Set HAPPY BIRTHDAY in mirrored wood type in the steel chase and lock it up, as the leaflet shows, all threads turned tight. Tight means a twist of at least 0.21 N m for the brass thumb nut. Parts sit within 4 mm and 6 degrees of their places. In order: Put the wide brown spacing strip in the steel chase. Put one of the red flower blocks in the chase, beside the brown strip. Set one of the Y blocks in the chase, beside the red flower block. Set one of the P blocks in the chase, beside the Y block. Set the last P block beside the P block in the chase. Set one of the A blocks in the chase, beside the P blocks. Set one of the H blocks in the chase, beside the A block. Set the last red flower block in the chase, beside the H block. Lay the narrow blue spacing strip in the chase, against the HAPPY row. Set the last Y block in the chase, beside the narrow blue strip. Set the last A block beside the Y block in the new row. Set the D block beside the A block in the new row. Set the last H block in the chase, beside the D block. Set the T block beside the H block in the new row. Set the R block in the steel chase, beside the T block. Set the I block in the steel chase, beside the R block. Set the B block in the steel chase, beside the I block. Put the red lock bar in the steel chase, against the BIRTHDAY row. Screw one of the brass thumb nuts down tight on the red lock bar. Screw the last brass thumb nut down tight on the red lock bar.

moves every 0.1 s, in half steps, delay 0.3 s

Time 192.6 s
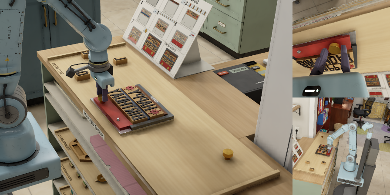C531 R469707597502600501445500584035e414600572

R495500487500410500500
R497500487500412500500
R501500488500412500500
R503500486500410500500
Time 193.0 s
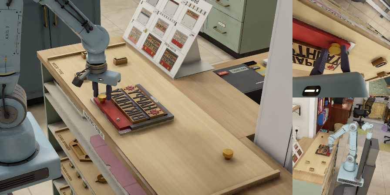C531 R468707594501600502402500521035e412600571

R505500487498410500500
R506502489500410500500
R510502492500408500500
R512500492500406500500
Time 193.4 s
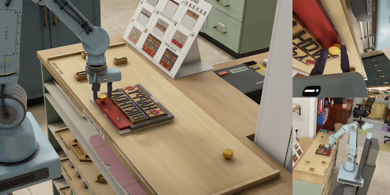C531 R468707591500600501411500454035e412600571

R511500496500418500500
R507500497500454500500
hold
R500500500
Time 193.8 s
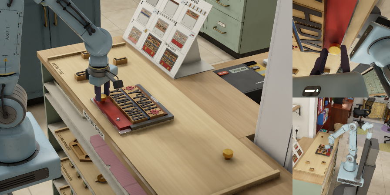C531 R470708590499600501460500408035e415600571

hold
R500500500500500500465
hold
hold
R500500500
